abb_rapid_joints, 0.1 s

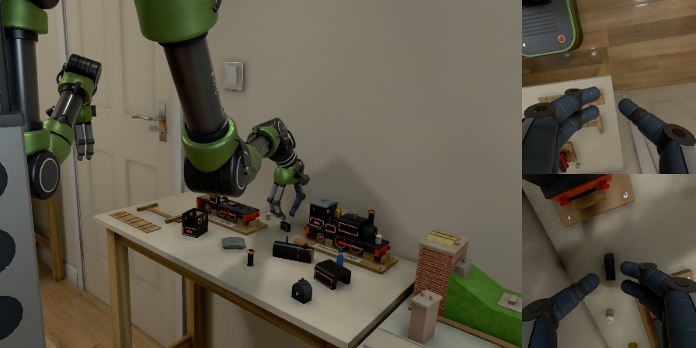R joints -23 24 74 -25 -67 -139, 635 -27 53, 0 0 -100, -97 25 0, 23, tips 0 -19 144, 12 21 146, -12 20 146. L joints 38 -11 142 -24 -97 -152, 293 440 192, 0 0 -100, 24 97 0, 20, tips 0 19 146, 12 -18 147, -12 -18 147. Torso joints 634. Base. Camera -269 -682 452, 74 62 -25, 65 -76 4
T_ROB_R: MoveAbsJ [-23.4,23.6,74.4,-25.3,-66.6,-138.7], vmax, fine, tool0;
T_ROB_R: g_MoveTo 22.7;
T_ROB_R: Set_thumb [0.0,-19.3,144.4];
T_ROB_R: Set_index [11.5,20.7,145.8];
T_ROB_R: Set_middle [-11.5,20.3,145.7];
T_ROB_L: MoveAbsJ [37.8,-11.5,142.4,-23.5,-97.1,-151.7], vmax, fine, tool0;
T_ROB_L: g_MoveTo 20.0;
T_ROB_L: Set_thumb [0.0,19.2,145.8];
T_ROB_L: Set_index [11.5,-18.0,146.7];
T_ROB_L: Set_middle [-11.5,-17.8,146.6];
Set_torso [633.8];
Set_base [0.0,0.0,0.0];

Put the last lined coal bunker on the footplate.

T_ROB_R: MoveAbsJ [-23.5,23.5,73.7,-25.5,-65.9,-138.2], vmax, fine, tool0;
T_ROB_R: g_MoveTo 22.3;
T_ROB_R: Set_thumb [0.0,-19.0,144.8];
T_ROB_R: Set_index [11.5,19.5,146.2];
T_ROB_R: Set_middle [-11.5,19.6,146.1];
T_ROB_L: g_MoveTo 20.6;
T_ROB_L: Set_thumb [0.0,19.5,145.9];
T_ROB_L: Set_index [11.5,-18.0,147.0];
T_ROB_L: Set_middle [-11.5,-18.3,147.0];
Set_base [0.0,0.1,0.0];
